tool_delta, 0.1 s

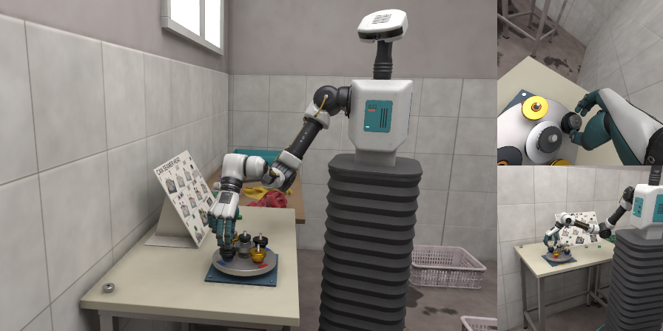R -50 424 1012, -1 100 1, -26 1 -96, 35, tips 15 22 124, 24 71 125, 6 72 125, -10 40 64, -22 39 56. Base. Camera 1379, 0 20 98, 100 -2 0

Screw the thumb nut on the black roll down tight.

R500500499499502446498t500503500i500498500m500498500r500500501l501500502 B500500500
